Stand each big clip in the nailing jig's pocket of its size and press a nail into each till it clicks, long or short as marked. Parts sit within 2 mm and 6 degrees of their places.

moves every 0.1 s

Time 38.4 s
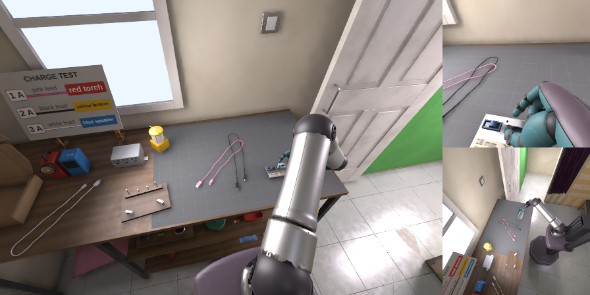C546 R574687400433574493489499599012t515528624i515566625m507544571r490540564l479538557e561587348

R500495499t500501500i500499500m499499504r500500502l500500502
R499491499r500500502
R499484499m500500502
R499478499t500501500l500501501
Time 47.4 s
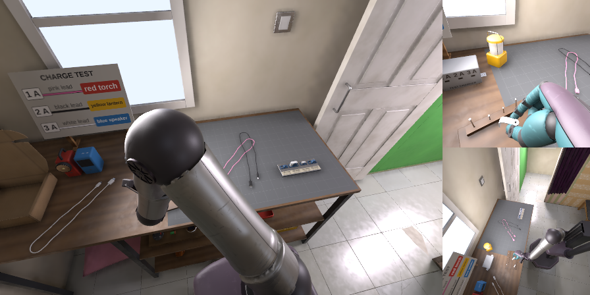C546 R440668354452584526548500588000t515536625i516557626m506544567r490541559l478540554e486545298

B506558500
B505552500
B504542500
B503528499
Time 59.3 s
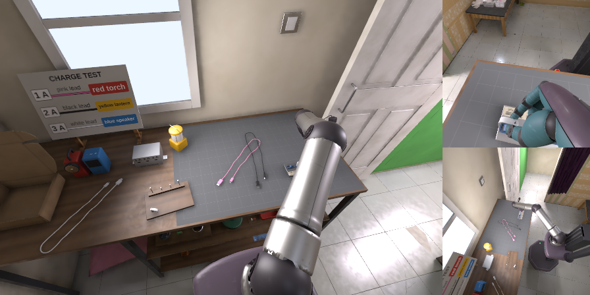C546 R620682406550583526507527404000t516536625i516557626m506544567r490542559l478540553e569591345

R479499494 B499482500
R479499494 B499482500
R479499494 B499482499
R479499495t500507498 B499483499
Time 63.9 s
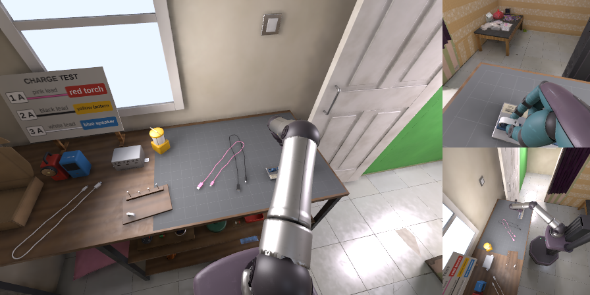C546 R598689403553584512513506401000t515536625i516557626m506544567r490542559l478540553e556596352

hold
hold
R500499499
hold
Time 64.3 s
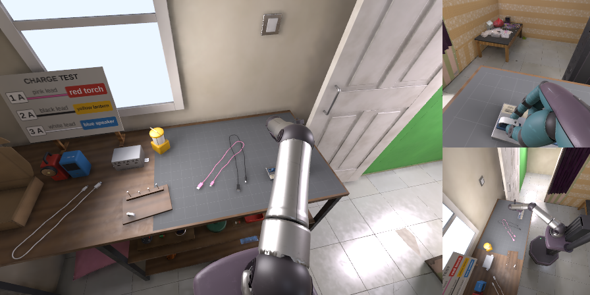C546 R598689403554584506513499401000t515536625i516557626m506544567r490542559l478540553e555601354

Rt500505498i501495498
Rt500502499i500498499
Rt500499500i500501500
Rt500497500i499503500
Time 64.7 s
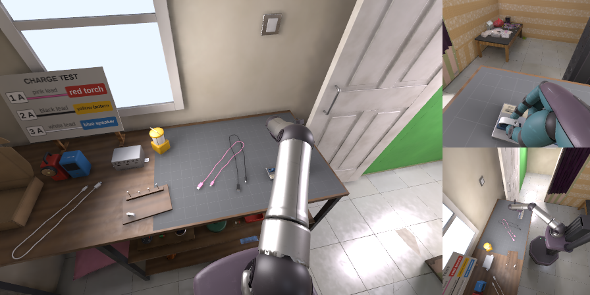C546 R598689403554584506513499401001t515535625i516558626m506544567r490542559l478540553e555601354

Rt500495500i499505500
Rt500493500i499508500m500500502r500499503l500499502
Rt500496500i499505500r501498503l501498503
Rm500500502r501498504l501498503
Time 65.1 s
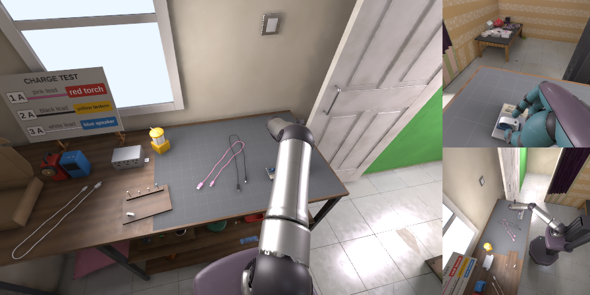C546 R598689403554584506513499401010t515529625i515564626m506544568r490540561l478539555e555601354

Rm500500502r500499503l501499503
Rm500500502
Rm500500502r500500502
R500495499m500500502l500501501
R500491499m500500502r500500502
R500483499m500500502r500501501l500501501
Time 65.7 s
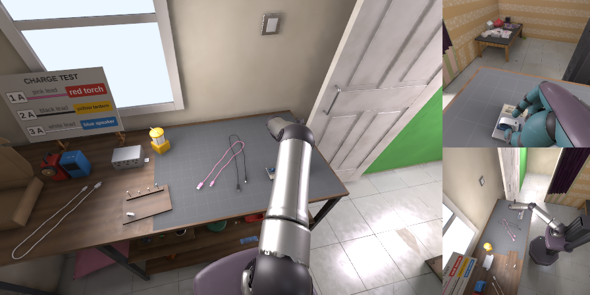C546 R598688403554584506513499401011t515529625i515565626m507544571r490539565l479539558e555600354

R499477498t500501500i500499500m500500502r500501501l500500501
R498469498m500500502
R495463498500498500500
R482461496500493500500
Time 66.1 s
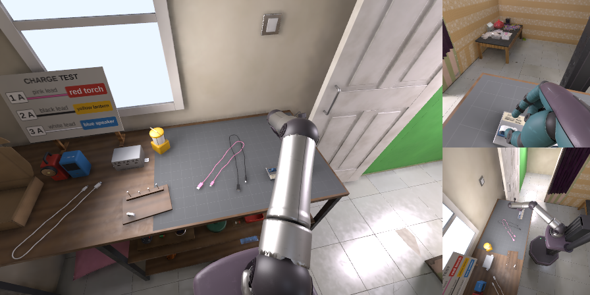C546 R597679403554584507513500401009t515530625i515564626m507543574r490540566l479539559e555593352

R466463493501488499500
R449472489503483498500
R440482487505480497500e468451485
R437491487507479495500
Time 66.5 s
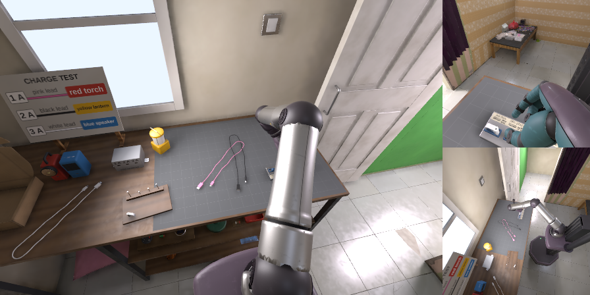C546 R583669401554582519530502405009t515530625i515564626m507543574r490540566l479539559e548575347

R440495487509479493500
R444497487511480493500
R447498488512480492500
R450498488512481492500
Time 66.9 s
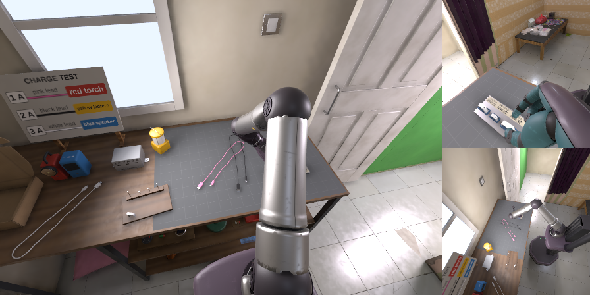C546 R563667398553574541553509416009t515530625i515564626m507543574r490540566l479539559e536564342

R451499488512480492500
R452499488511480493500
R452500489510479494500
R452499489508479495500
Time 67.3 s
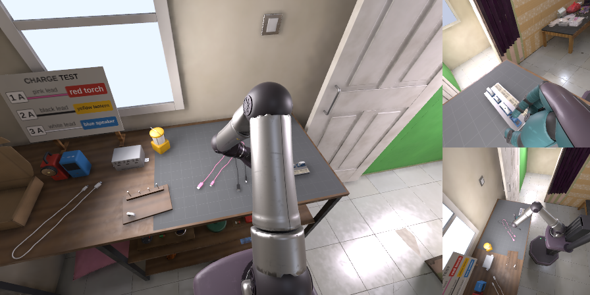C546 R546666396547562563573513433009t515530625i515564626m507543574r490540566l479539559e524560339

R453499489506478495500
R453499489503478496500
R454499490502477496500
R455499490501477497500
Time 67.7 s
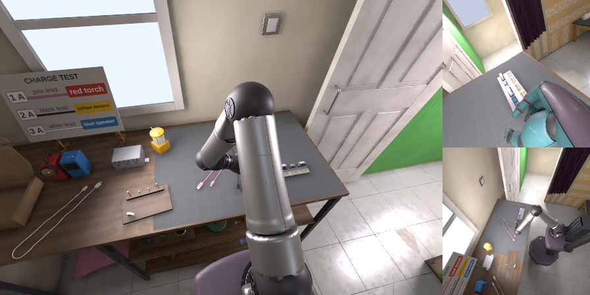C546 R529666393532557576588512454009t515530625i515564626m507543574r490540566l479539559e515558337

R455499490500477497500
R455498489500477497500
R456499489500477497500
R457499488501477497500
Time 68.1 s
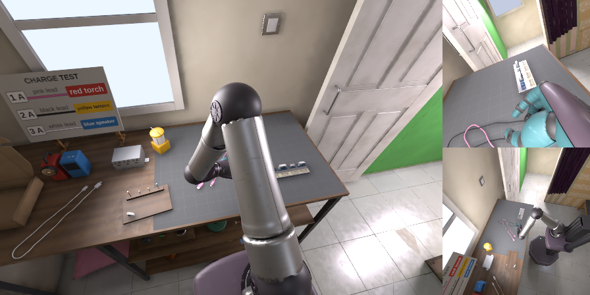C546 R515666390514556582597509477009t515530625i515564626m507543574r490540566l479539559e508557333

R458499488501477497500
R458499487501477497500
R458500486501477497500
R458500484501477497500
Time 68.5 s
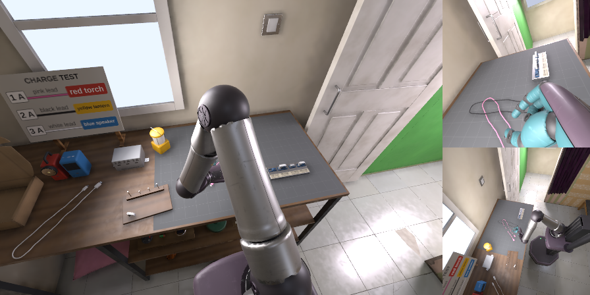C546 R497666386491555583600505508009t515530625i515564626m507543574r490540566l479539559e502557331

R458500484501477497500
R458500483501477497500
R458500483502477497500
R458501482502477497500
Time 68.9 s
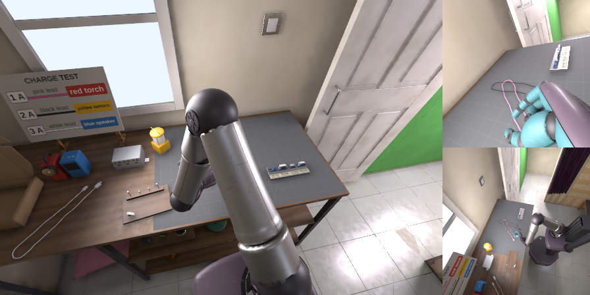C546 R481666381471555579594501534009t515530625i515564626m507543574r490540566l479539559e496557328

R458501482501476497500
R457500483499477496500
R457500483497477495500
R458499482494478493500
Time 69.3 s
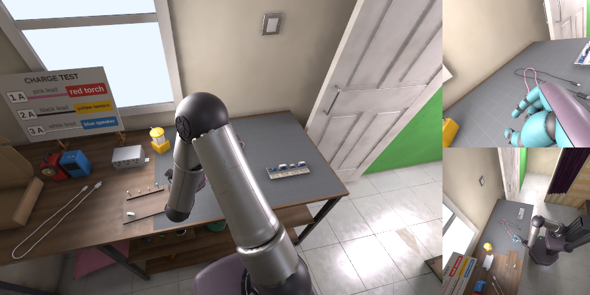C546 R465666375453557568581497558009t515530625i515564626m507543574r490540566l479539559e492557325

R460499481492479491500
R461498481489480488500
R462499480488482486500
R462498480487482484500
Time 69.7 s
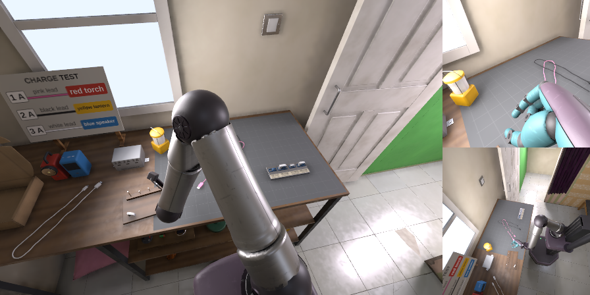C546 R451667368448570549564495576009t515530625i515564626m507543574r490540566l479539559e493553321

R463499479487483483500
R462499477487483483500
R462499475488483483500
R460500471489482483500
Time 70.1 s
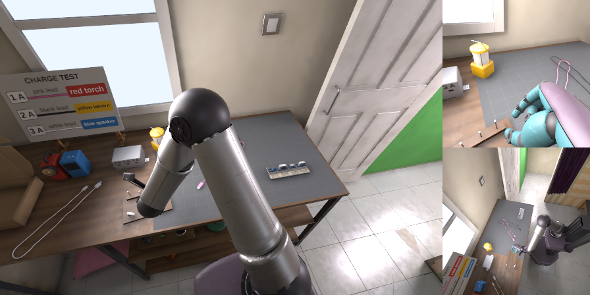C546 R440667361454584530549496587009t515530625i515564626m507543574r490540566l479539559e492549316

R458501468491481483500
R455503466493481485500
R455506466494482488500
R460511470496485492500
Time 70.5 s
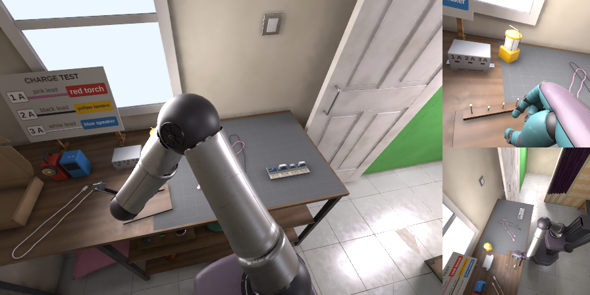C546 R423669348468594510526499597009t515530625i515564626m507543574r490540566l479539559e488551314

R467515475498488496500
R478519484500492498500
R487520491
R495514497500499500500
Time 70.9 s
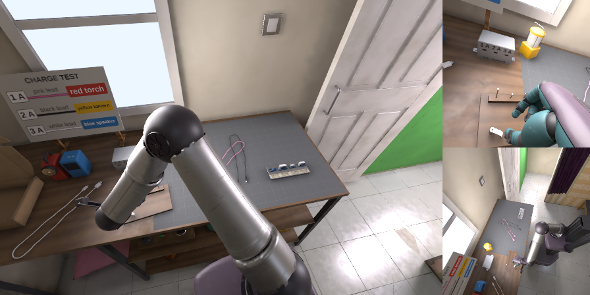C546 R414675341472596505515499599009t515530625i515564626m507543574r490540566l479539559e481557315

R499507499
hold
hold
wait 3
R503499500
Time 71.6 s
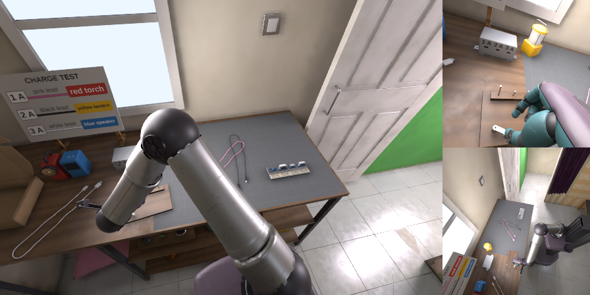C546 R413677341471596505515500599009t515530625i515564626m507543574r490540566l479539559e480558316

hold
hold
hold
hold
R499507499
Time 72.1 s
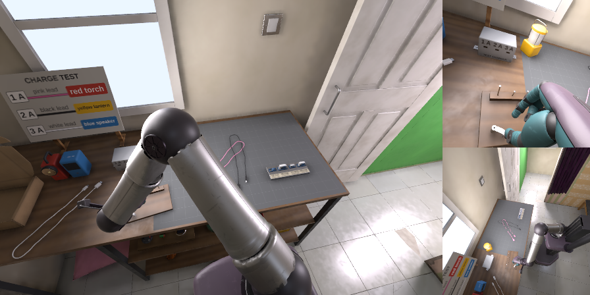C546 R414677341471596505515500599009t515530625i515564626m507543574r490540566l479539559e480558316

R496515499
R493524499
R492526500
R493524500
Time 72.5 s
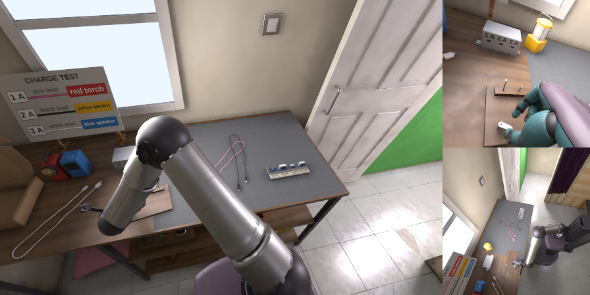C546 R411684341472596505515500599009t515530625i515564626m507543574r490540566l479539559e476564317

R495519500
R497514500
R498510500
R499506500
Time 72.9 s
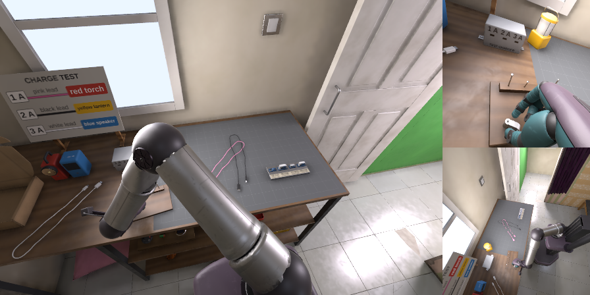C546 R410690342472596505515500599009t515530625i515564626m507543574r490540566l479539559e472568318

R499503499
R500501499
hold
hold
Rt500506500i501494500
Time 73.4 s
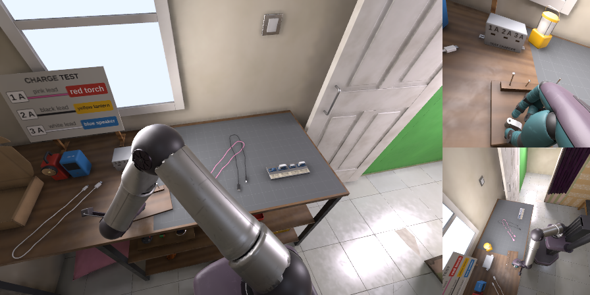C546 R409691342471596505515500599009t515530625i515564626m507543574r490540566l479539559e471569318

hold
Rt500506500i501493500
Rt500506500i500493500
Rt500506500i500494500
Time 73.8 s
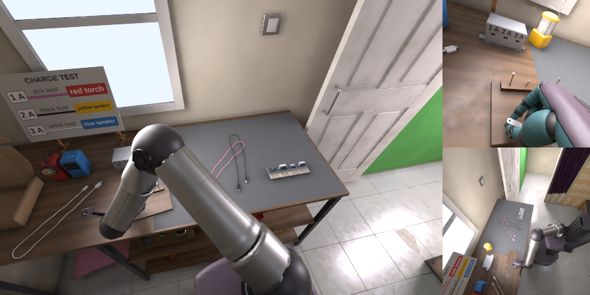C546 R409691342471596505515500599000t515536625i516557627m507543574r490540566l479539559e471569318

Rt501504498i501495498
Rt501506497i501493496m500500498r500500497l500501498
Ri501493497m500500497l501500497
Ri501494498m500500497r500500497l501500497
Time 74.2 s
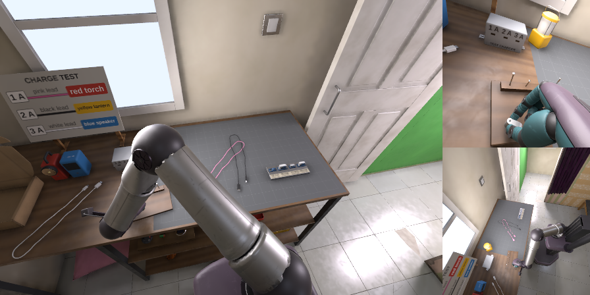C546 R409691342471596505515500599000t515536624i516556626m507544572r491540563l479539557e472569318

Rm500500497r500500497l501500498
hold
Rm500500497r499501498l500501498
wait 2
R501485500m500500498r500501498l500501499
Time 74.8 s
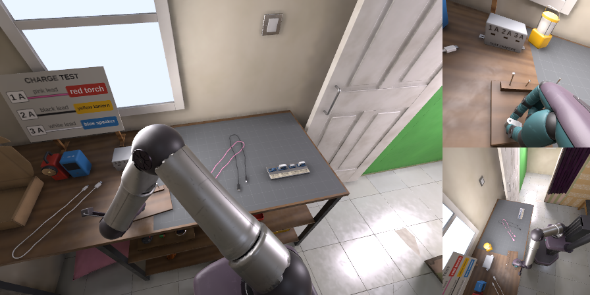C546 R409691342471596505515500599000t515536624i516556626m507544568r490541560l479540554e472569318

R502470500
R507454503501499502500
R515448507503498503500
R529451515505498507500
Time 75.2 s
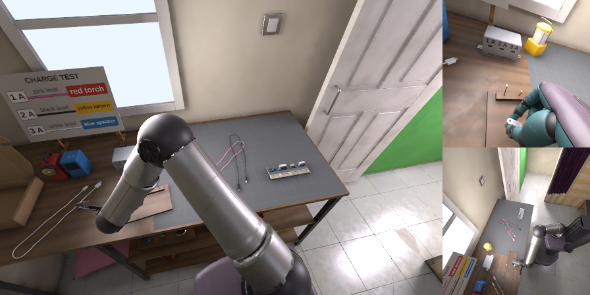C546 R411679343470595506514499599000t515536624i516556626m507544566r490542559l478541554e478560316

R542460523508498511500e541464496
R554474530511498515500e539474504
R560486533513497518500
R563494534514496520500
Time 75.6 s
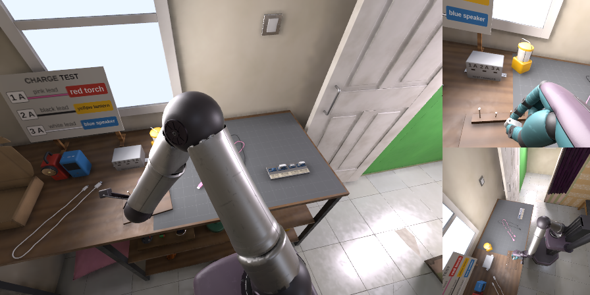C546 R426668353456588516513489599000t515536624i516556626m507544566r490542559l478541554e492550317

R563498532515496520500
R562498531514496517500
R561498530513496513500
R561497530510497507500
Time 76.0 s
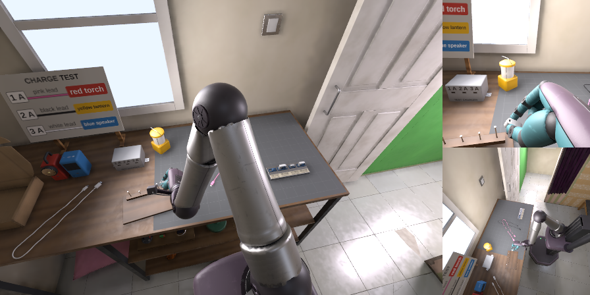C546 R447667364439574527512475596000t515536624i516556626m507544566r490542559l478541554e502553327

R562497530508498502500
R562497530507498498500
R563498530507498496500
R563499529507498496500
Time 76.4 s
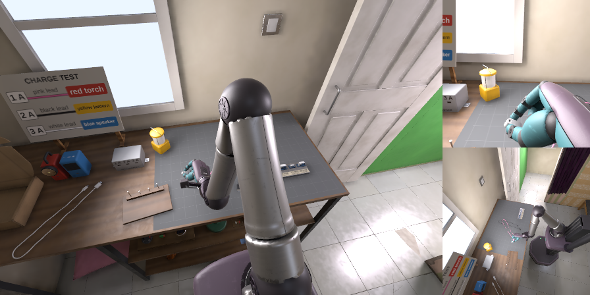C546 R465666373438572531510467594000t515536624i516556626m507544566r490542559l478541554e514554333

R565499527506499496500
R565499525506499496500
R566499523506499496500
R566500522506498496500
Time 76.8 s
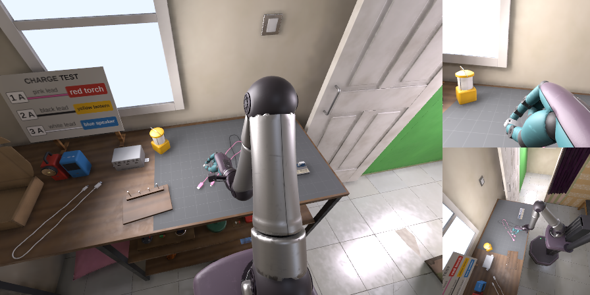C546 R490666384441572536506459591000t515536624i516556626m507544566r490542559l478541554e527554335

R567501520505498495500
R567502519504498495500
R567502517503499494500
R568501515499499491500
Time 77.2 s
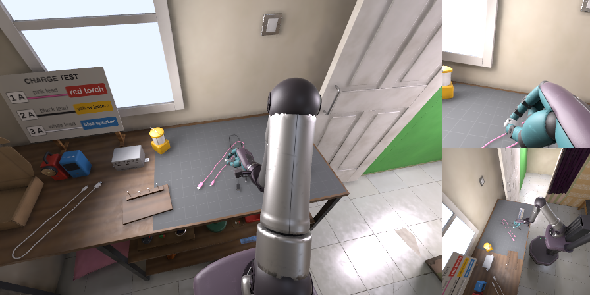C546 R513666391445574539501454589000t515536624i516556626m507544566r490542559l478541554e538556336

R568501512496500488500
R568501509493500487500
R568502507492500487500
R568504505492499488500
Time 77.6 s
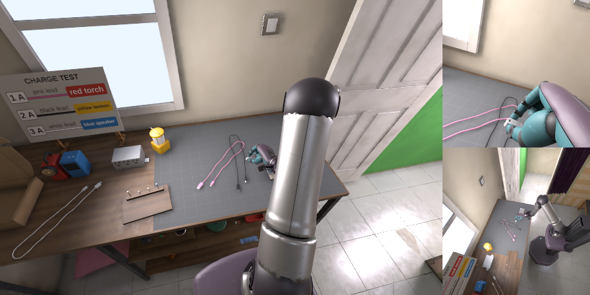C546 R536668394455583533495461592000t515536624i516556626m507544566r490542559l478541554e544554333

R567507503492498490500
R561517502494498493500e519517510
R552527501496498496500
R536535500499499498500
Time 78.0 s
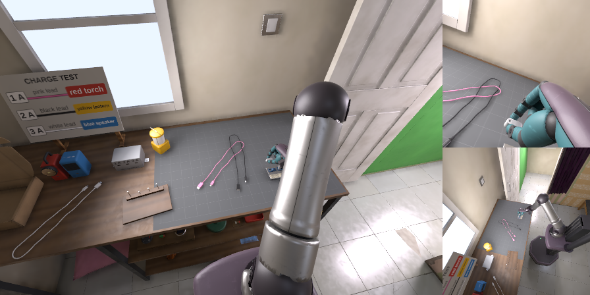C546 R558673395463589525489469594000t515536624i516556626m507544566r490542559l478541554e551558335

R521538500
R508534499501500499500
R502528499
R500517499
